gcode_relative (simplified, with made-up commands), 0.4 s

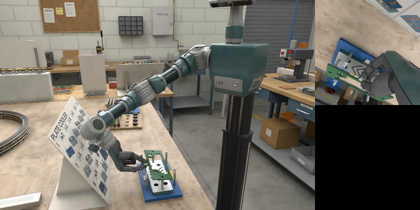R 546 -59 81, -73 66 -18, 14 -11 -98, 0, tips 15 39 124, 24 53 125, 6 53 125, -10 42 56, -22 41 51. Base. Camera 1009 478 545, -67 -67 -32, -71 71 0

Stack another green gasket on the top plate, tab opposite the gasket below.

G91 G1 X-0.1 Y0.4 Z-6.9 A-0.4 B-0.6 C0.1 S0.0
